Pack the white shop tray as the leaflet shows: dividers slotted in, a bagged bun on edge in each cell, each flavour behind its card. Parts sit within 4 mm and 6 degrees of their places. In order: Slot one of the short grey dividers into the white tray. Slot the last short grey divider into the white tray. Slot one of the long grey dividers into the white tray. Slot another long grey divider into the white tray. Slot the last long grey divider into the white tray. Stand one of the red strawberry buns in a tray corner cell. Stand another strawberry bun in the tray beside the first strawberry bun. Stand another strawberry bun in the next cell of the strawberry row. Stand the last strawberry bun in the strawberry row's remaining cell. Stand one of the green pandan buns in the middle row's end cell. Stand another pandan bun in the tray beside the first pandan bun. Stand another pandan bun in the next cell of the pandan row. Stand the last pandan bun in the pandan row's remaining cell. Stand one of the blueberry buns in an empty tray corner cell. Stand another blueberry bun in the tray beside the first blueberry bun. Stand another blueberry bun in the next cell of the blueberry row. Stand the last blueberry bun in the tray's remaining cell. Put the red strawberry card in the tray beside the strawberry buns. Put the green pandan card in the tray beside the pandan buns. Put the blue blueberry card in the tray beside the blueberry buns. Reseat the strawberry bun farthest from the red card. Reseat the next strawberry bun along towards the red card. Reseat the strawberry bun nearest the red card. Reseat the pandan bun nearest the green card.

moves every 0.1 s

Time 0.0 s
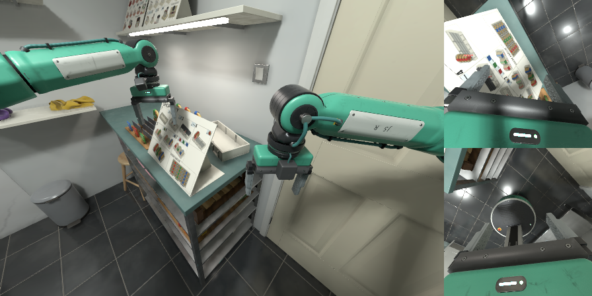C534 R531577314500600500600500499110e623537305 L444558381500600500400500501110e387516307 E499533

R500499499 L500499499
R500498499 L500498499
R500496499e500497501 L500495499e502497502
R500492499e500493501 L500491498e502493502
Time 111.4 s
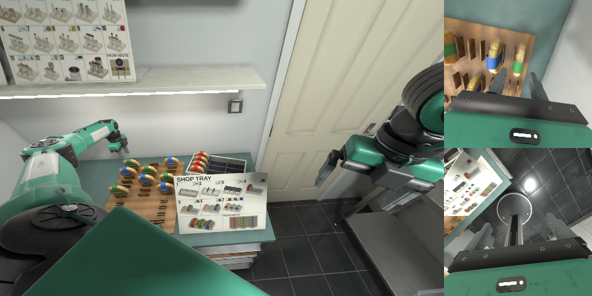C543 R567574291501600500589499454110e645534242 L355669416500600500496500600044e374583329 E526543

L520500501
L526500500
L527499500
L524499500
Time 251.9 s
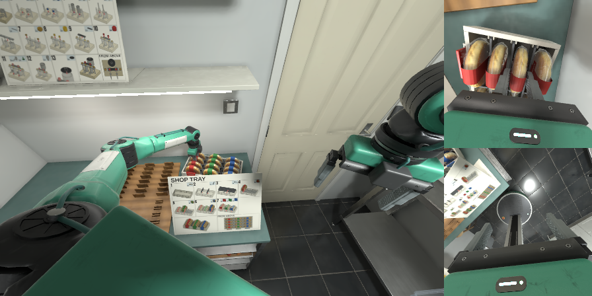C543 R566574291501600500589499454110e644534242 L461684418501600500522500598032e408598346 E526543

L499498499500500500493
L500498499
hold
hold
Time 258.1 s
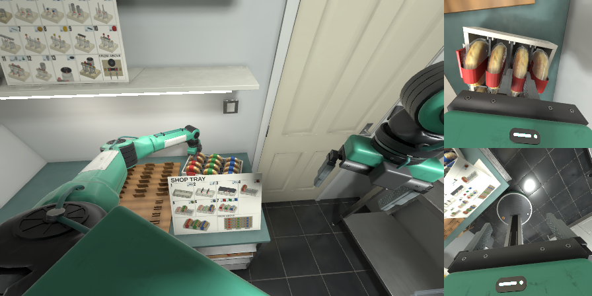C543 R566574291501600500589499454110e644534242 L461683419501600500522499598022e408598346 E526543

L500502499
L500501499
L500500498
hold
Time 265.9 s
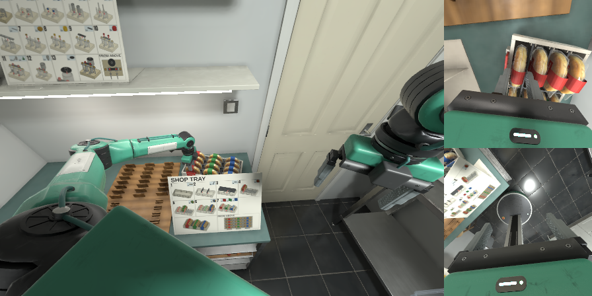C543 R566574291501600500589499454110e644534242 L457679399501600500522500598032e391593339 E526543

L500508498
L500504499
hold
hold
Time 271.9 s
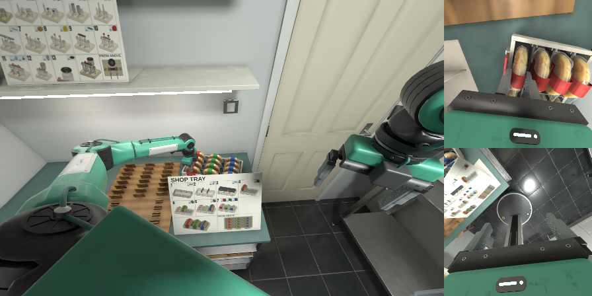C543 R566574291501600500589499454110e644534242 L457682399501600500522500598018e392594339 E526543

hold
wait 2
L501497498
L501495499
L500495500
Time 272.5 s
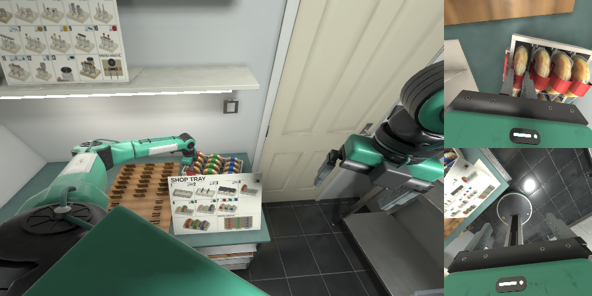C543 R566574291501600500589499454110e644534242 L457681399501600500522500598017e391594339 E526543

L499496500
L499498501
L500499501500500500505
L501500500
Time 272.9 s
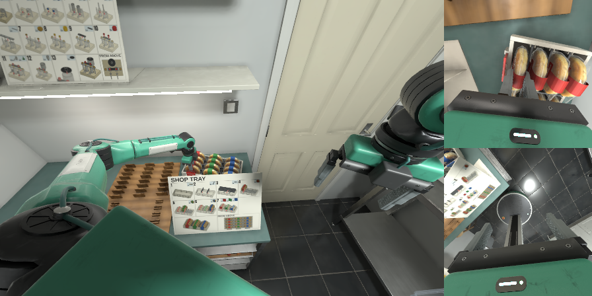C543 R566574291501600500589499454110e644534242 L457681400501600500522500598022e392594339 E526543

L501501499
L500501499
L500501498
hold
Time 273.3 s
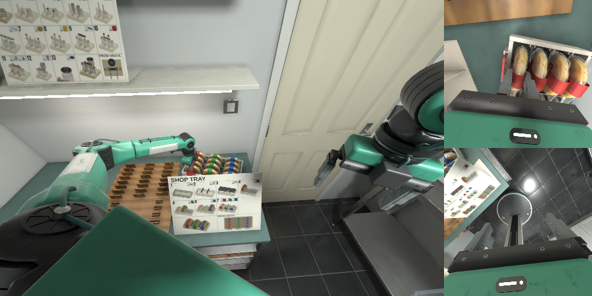C543 R566574291501600500589499454110e644534242 L457682400501600500522500598022e392594339 E526543

hold
L500499499
L500499499500500500510
hold
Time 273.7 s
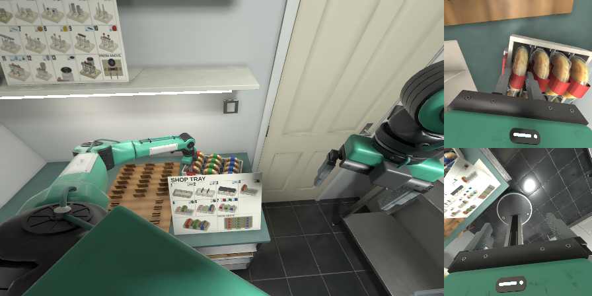C543 R566574291501600500589499454110e644534242 L456682400501600500522500598032e392594339 E526543

hold
hold
L501497499
L500490499
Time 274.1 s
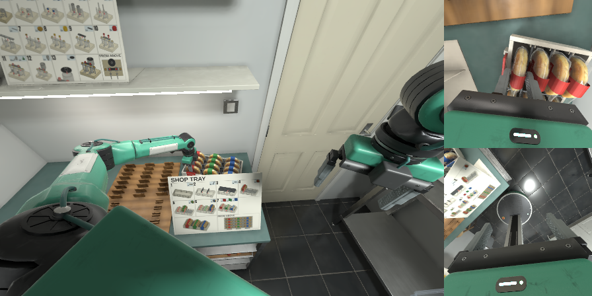C543 R566574291501600500589499454110e644534242 L457681400501600499522500598032e392594339 E526543

L500481499
L501476498
L504476497
L513484495
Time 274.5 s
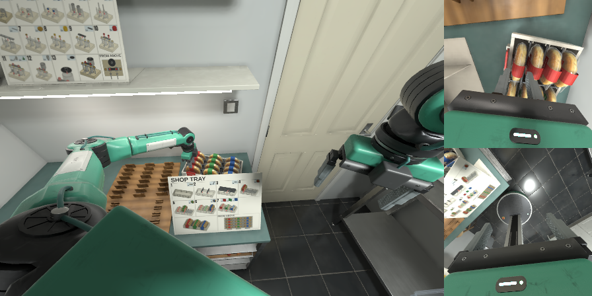C543 R566574291501600500589499454110e644534242 L458672399501600500522500598032e390591339 E526543

L522493494
L528497493
L528499492
L528500492e518505509
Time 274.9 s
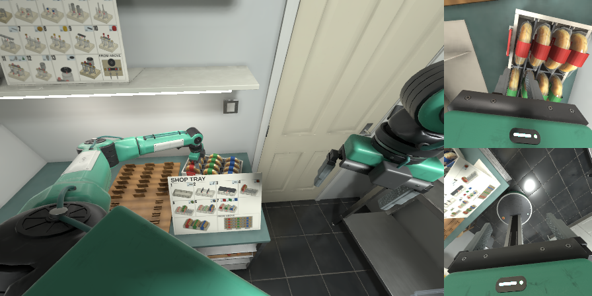C543 R566574291501600500589499454110e644534242 L469672396501600500522500598032e395593342 E526543

L527500492e518504509
L528499492
L527499492
L524500493
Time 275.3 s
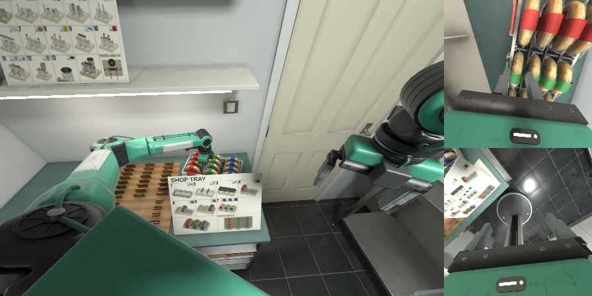C543 R566574291501600500589499454110e644534242 L480672393500600500522500598032e402595345 E526543

L519500494
L510499496
hold
hold
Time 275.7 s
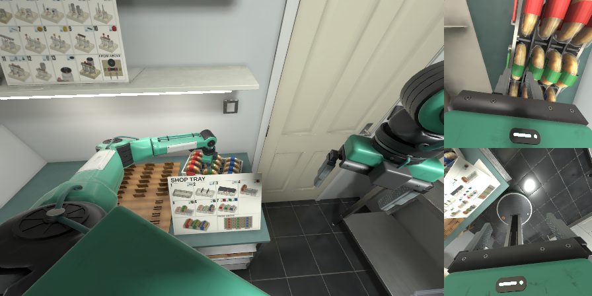C543 R566574291501600500589499454110e644534242 L485672392500600500522500598032e405596346 E526543

hold
hold
hold
L500505499
L500510499501500500500
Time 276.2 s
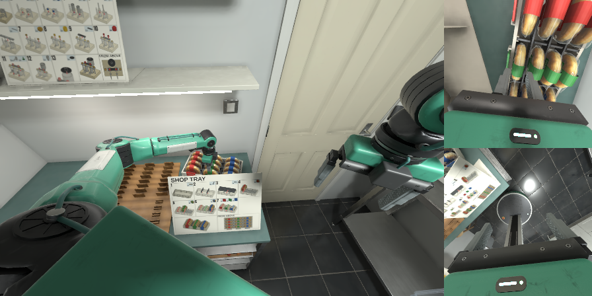C543 R566574291501600500589499454110e644534242 L485673392501600500522500598032e405597346 E526543

L500511498
L500509499
L500509499
L500509498
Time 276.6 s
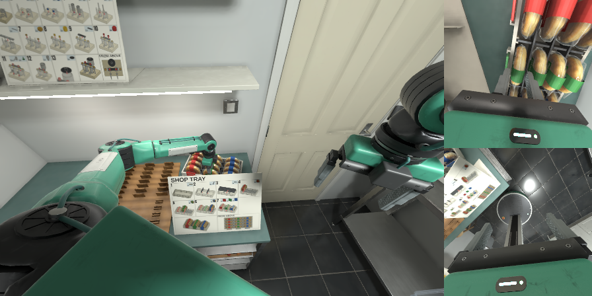C543 R566574291501600500589499454110e644534242 L485677392501600500522500598032e406599345 E526543

L500509498
L500508499
L500505499
hold
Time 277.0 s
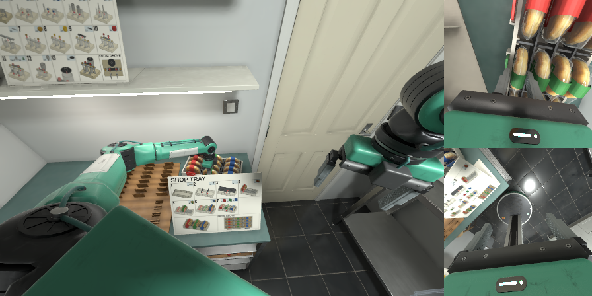C543 R566574291501600500589499454110e644534242 L485682392501600500522500598032e407600345 E526543

hold
L500498499500500500493
hold
hold
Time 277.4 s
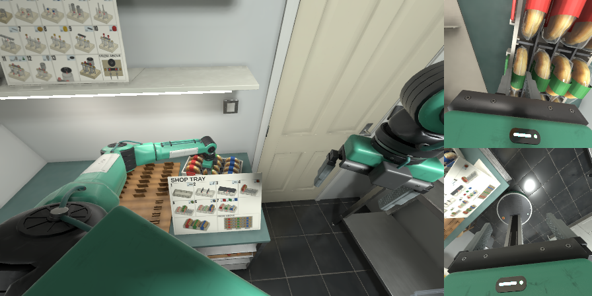C543 R566574291501600500589499454110e644534242 L485682392501600500522500598025e407600345 E526543

L500499499501500500490
hold
hold
L500497499
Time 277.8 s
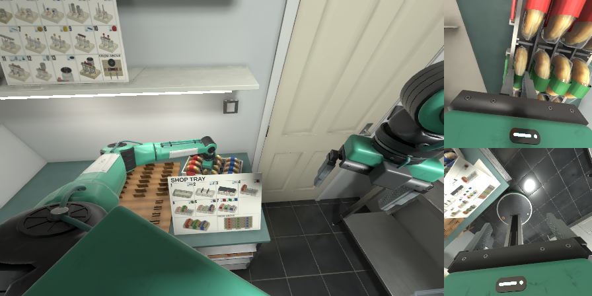C543 R566574291501600500589499454110e644534242 L485682392501600501522499598016e407600345 E526543

L500495499
L501495500
L501496501
L501497501
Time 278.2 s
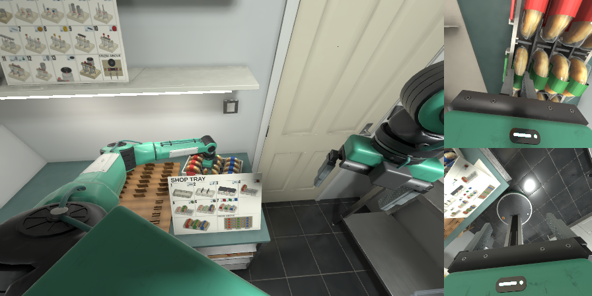C543 R566574291501600500589499454110e644534242 L485681392501600501522499598016e407600345 E526543

L501499501500500500505
L501501500
L500502499
hold
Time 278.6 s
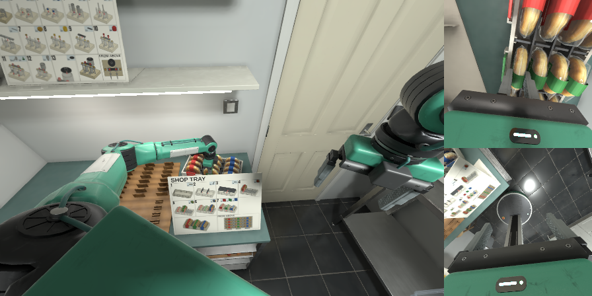C543 R566574291501600500589499454110e644534242 L485681393501600501522499598022e408600345 E526543

L500501499
hold
hold
hold
L500499499500500500510
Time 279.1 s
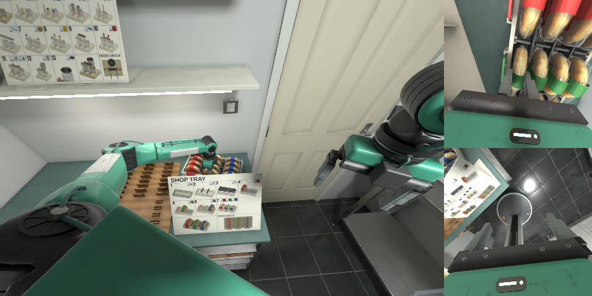C543 R566574291501600500589499454110e644534242 L485682393501600501522499598022e408601345 E526543

hold
hold
hold
L500497499
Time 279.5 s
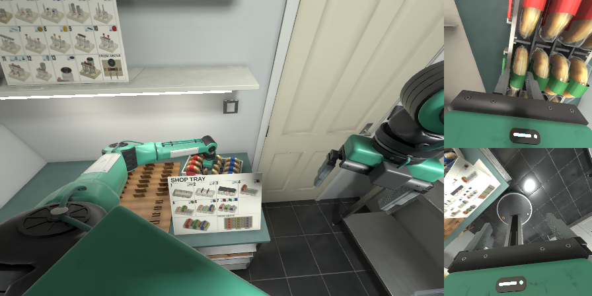C543 R566574291501600500589499454110e644534242 L485682393501600501522499598032e408601345 E526543

L500489499
L500480499
L499474499
L497471500500500500518
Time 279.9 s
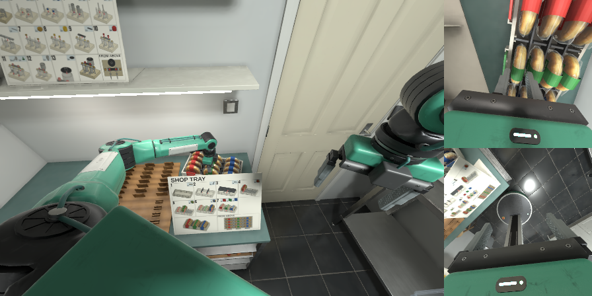C543 R566574291501600500589499454110e644534242 L485675393501600501522499598032e406598346 E526543

L489468508e494484504
L480468517500500500532
L471475525
L465481529499500500529
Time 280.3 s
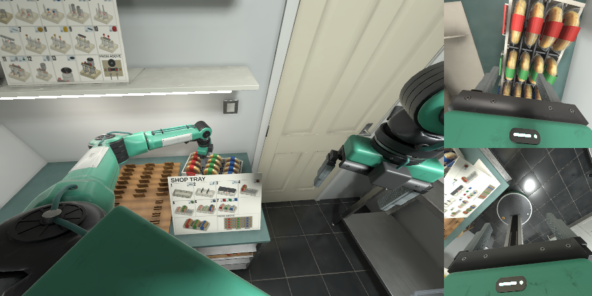C543 R566574291501600500589499454110e644534242 L477663401501600501522499598076e401591346 E526543

L465484530
L468486528500500501512
L476489520
L484492513501500500500
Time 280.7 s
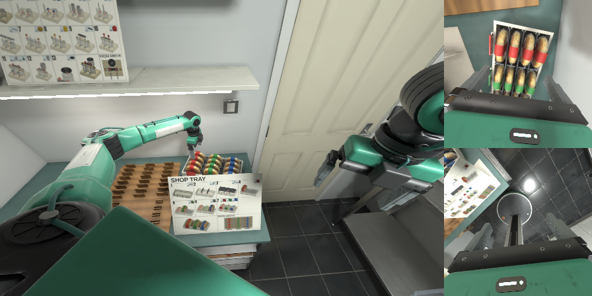C543 R566574291501600500589499454110e644534242 L465657412500600500522500598110e399588346 E526543

L492495506
hold
hold
hold
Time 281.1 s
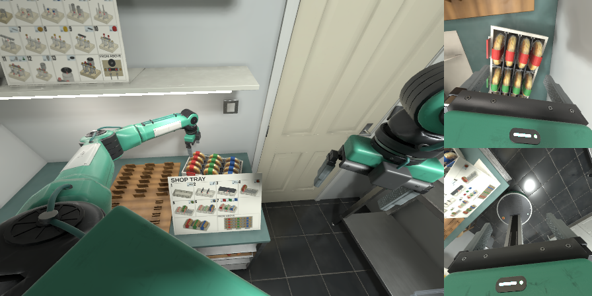C543 R566574291501600500589499454110e644534242 L462656415501600500522499597110e398587346 E526543

hold
hold
hold
hold
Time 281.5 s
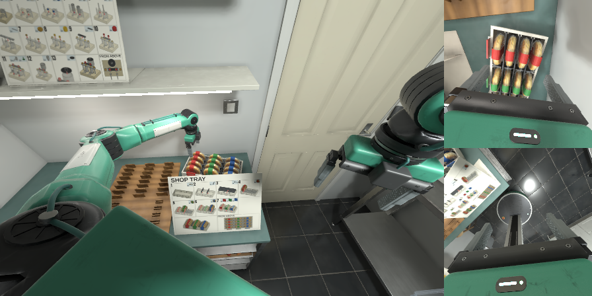C543 R566574291501600500589499454110e644534242 L462656415501600500522499598110e398587346 E526543

hold
hold
hold
hold
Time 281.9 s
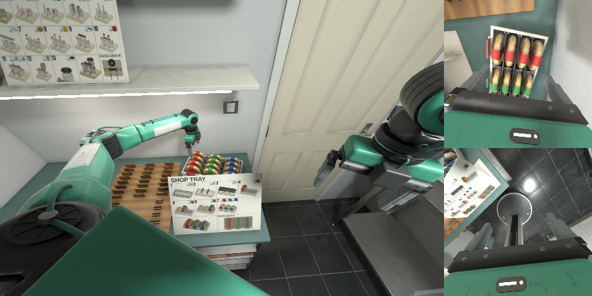C543 R566574291501600500589499454110e644534242 L462656415501600500522499598110e398587346 E526543

done
